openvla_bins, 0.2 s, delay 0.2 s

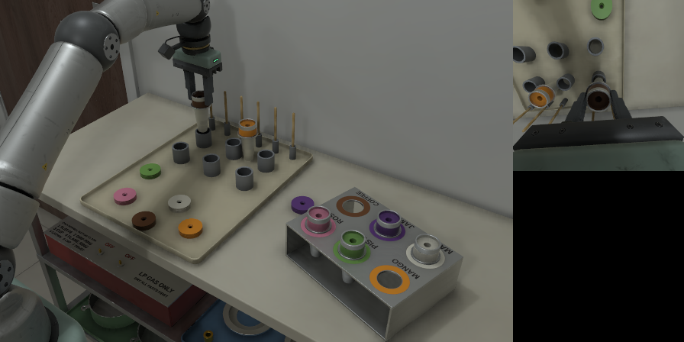R -134 -177 1299, 2 82 57, -81 -32 49, 41. Base. Camera 735, -2 -82 -57

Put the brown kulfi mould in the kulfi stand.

148 127 98 128 128 128 73 128 128 128
